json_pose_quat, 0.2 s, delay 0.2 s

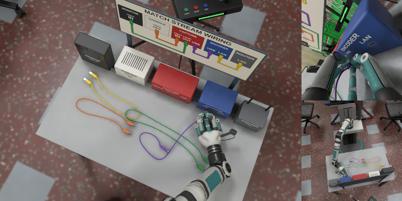R 811 -156 51, 81 57 -15, -34 24 -91, 6, tips 0 -11 143, 6 -2 140, 6 8 142, -4 12 143, -10 -7 144. Base. Camera 387 -98 1403, 27 13 -95, 43 -90 0
{"arm": {"position": [0.811, -0.156, 0.051], "rotation": [0.627, -0.590, 0.478, -0.175], "gripper": 0.006, "thumb": [0.000, -0.011, 0.143], "index": [0.006, -0.002, 0.140], "middle": [0.006, 0.008, 0.142], "ring": [-0.004, 0.012, 0.143], "little": [-0.010, -0.007, 0.144]}, "base": [0.000, 0.000, 0.000]}

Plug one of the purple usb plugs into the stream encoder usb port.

{"arm": {"position": [0.815, -0.154, 0.051], "rotation": [0.625, -0.595, 0.471, -0.186], "gripper": 0.011, "thumb": [0.000, 0.006, 0.130], "index": [-0.014, 0.005, 0.123], "middle": [-0.010, -0.014, 0.121], "ring": [0.011, -0.014, 0.119], "little": [0.018, 0.007, 0.120]}}
